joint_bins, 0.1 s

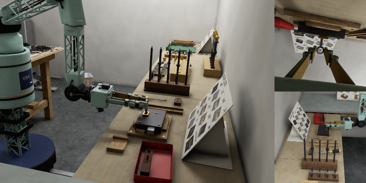R joints 25 68 114 -30 -87 -2, 950 -250 881, 99 8 -8, -8 100 -1, 37. Torso joints 150. Base. Camera 1167 -1349 1362, -20 91 -35, 97 23 4

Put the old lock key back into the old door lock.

128 129 128 128 128 128 0 128 128 128 128
